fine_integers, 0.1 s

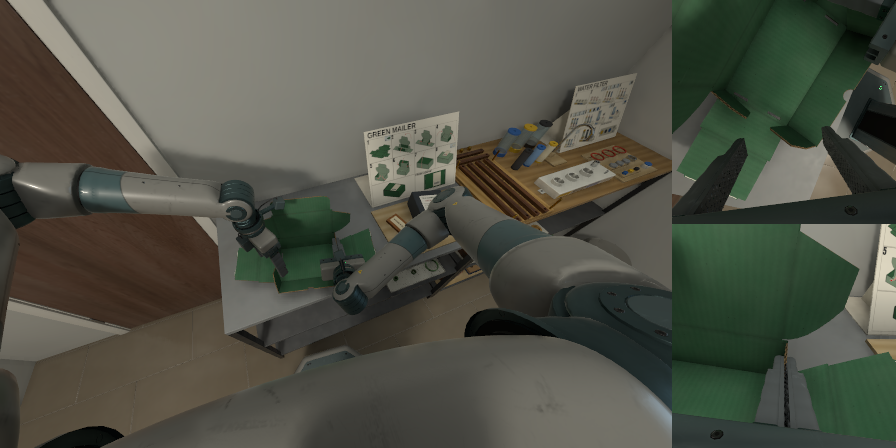R 518 -119 56, 88 -8 -46, -9 -100 0, 2. L 463 92 118, -8 -6 -99, -83 -55 10, 94. Base. Head -14 54. Camera 126 -18 736, 56 -14 -81, -25 -97 0
51828,-11917,5567,26394,-1262,16070,176,46286,9237,11844,26819,-14483,-711,9414,0,0,0,-2508,9486

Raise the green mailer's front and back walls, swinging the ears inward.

51845,-11877,5553,26358,-1251,16114,21,46929,9317,11853,22727,-19662,1221,12414,1,2,1,-2516,9483
